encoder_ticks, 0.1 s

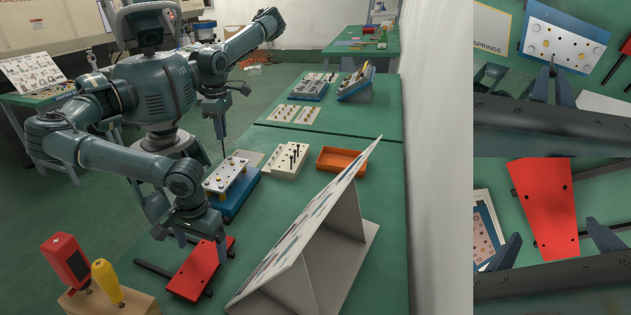R joints 99 32 -113 72 -76 76 -76, 564 -217 65, -1 1 -100, -92 -38 0, 100. L joints 123 18 -106 106 -60 78 110, 368 17 209, 0 1 -100, 48 -88 0, 11. Torso joints 353. Base. Camera 963 -400 565, -67 53 -52, 65 75 -9
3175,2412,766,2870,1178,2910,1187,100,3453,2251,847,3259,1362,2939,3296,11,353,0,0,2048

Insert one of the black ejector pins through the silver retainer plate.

3175,2412,766,2870,1178,2910,1187,100,3437,2238,837,3264,1343,2915,3311,8,353,0,0,2048
